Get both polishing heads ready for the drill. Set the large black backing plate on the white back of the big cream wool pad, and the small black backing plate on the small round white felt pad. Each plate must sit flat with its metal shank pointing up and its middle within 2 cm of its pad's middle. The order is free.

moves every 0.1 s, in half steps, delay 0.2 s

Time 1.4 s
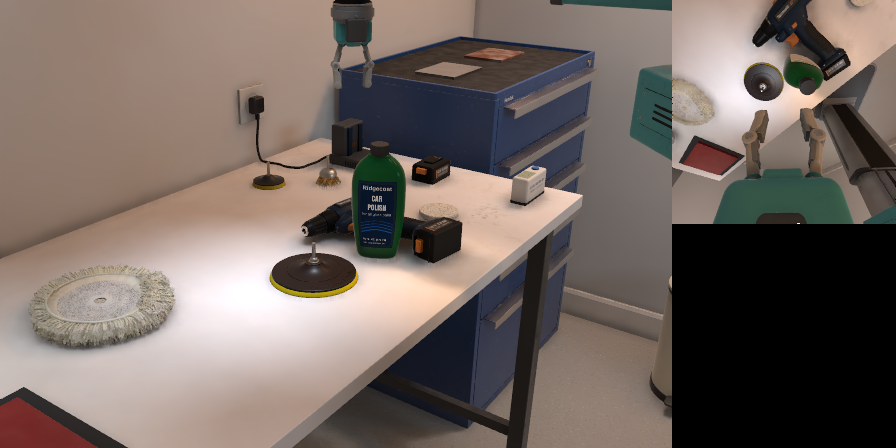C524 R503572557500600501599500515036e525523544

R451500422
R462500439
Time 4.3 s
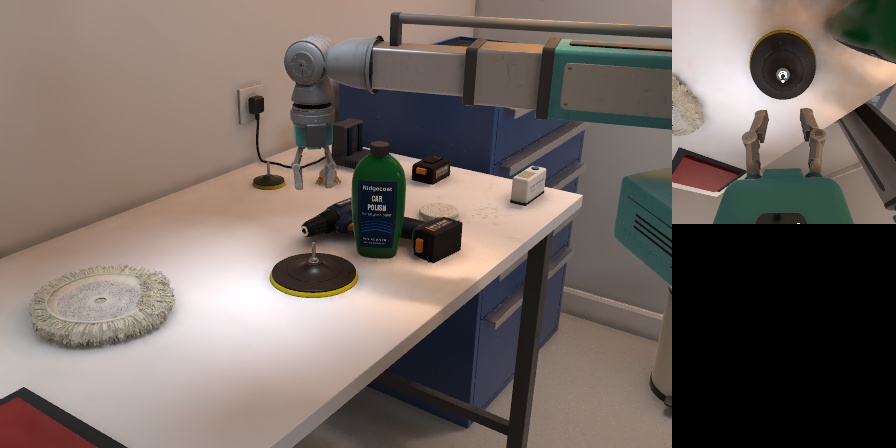C524 R491610537500600500599500515036e515562528

R500556500e500544500
R500550500e500544500
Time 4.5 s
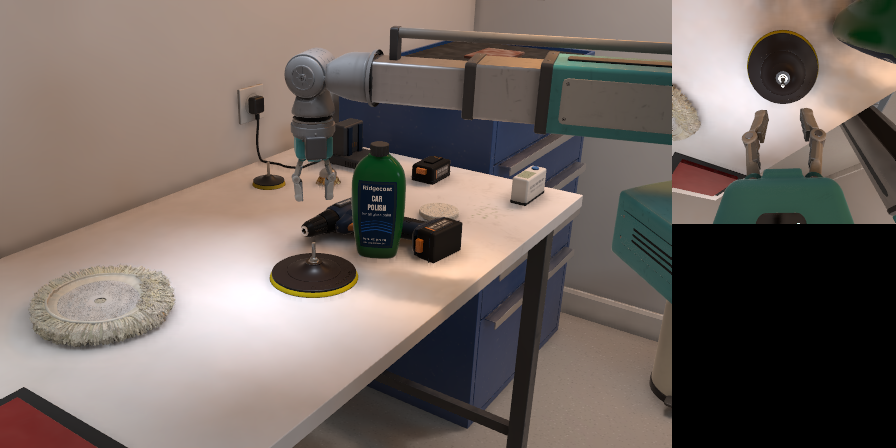C524 R491615537500600500599500515036e515567528

R500542500e500542500
R500528500e500528500
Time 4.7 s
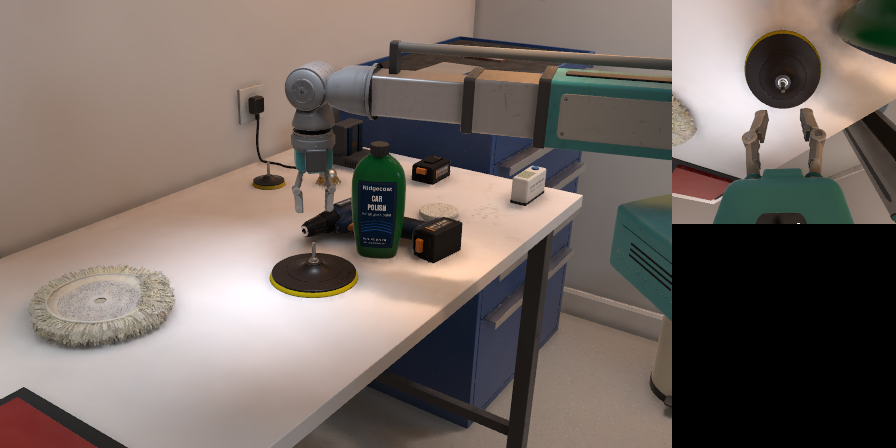C524 R491620537500600500599500515036e515572528

hold
hold
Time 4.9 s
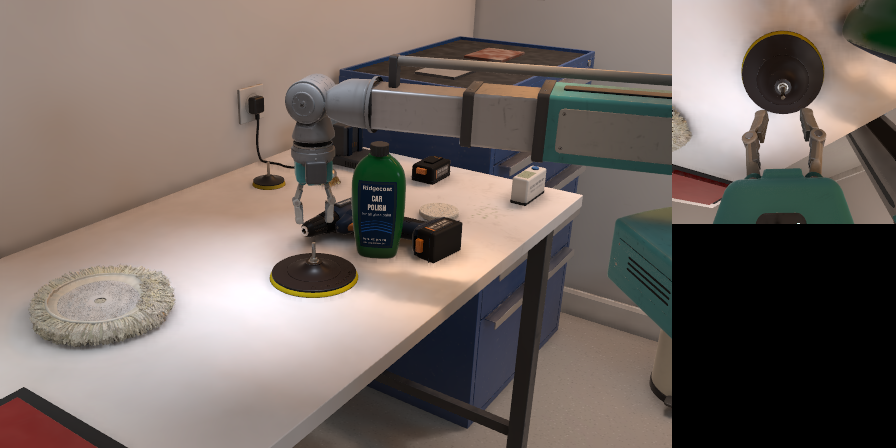C524 R491624537500600500599500515036e515576528

hold
hold
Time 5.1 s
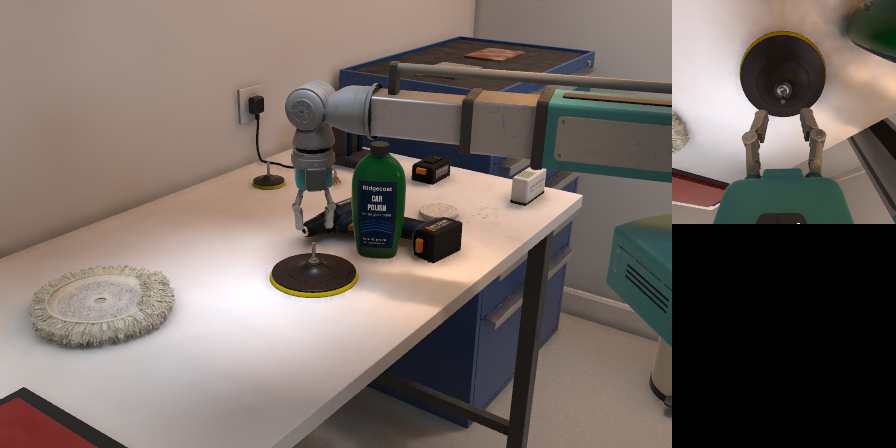C524 R491625537500600500599500515036e515576528

hold
R500508500e500508500
R500524500e500524500
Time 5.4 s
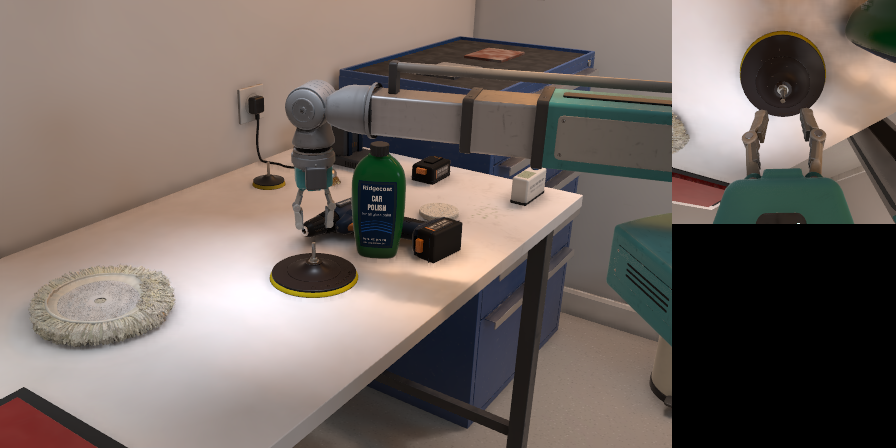C524 R491624537500600500599500515036e515576528

R500540500e500538500
R500548500e500544500
